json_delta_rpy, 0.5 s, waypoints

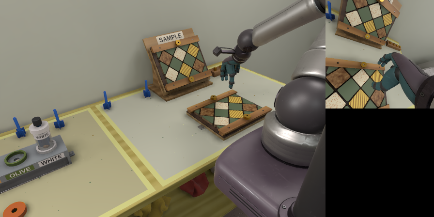R 506 -270 141, -1 -1 -100, 89 -45 0, 60, tips 15 9 125, 24 85 125, 6 85 125, -10 40 66, -22 39 59. Base. Camera -134 464 610, 72 -45 -53, -55 -83 -4

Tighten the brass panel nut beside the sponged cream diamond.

{"arm": {"position": {"x": -38.2, "y": -17.7, "z": 20.5}, "rotation": {"roll": 0.1, "pitch": -0.1, "yaw": 31.1}, "thumb": {"thumb_x": -0.5, "thumb_y": -0.7, "thumb_z": 0.1}, "index": {"index_x": -0.4, "index_y": -0.3, "index_z": 0.0}, "middle": {"middle_x": 0.0, "middle_y": 0.1, "middle_z": 0.0}, "ring": {"ring_x": 0.0, "ring_y": 0.1, "ring_z": -0.3}, "little": {"little_x": 0.2, "little_y": 0.0, "little_z": 0.1}}, "base": {"forward": 0.1, "left": 0.0, "turn_left": 0.0}}
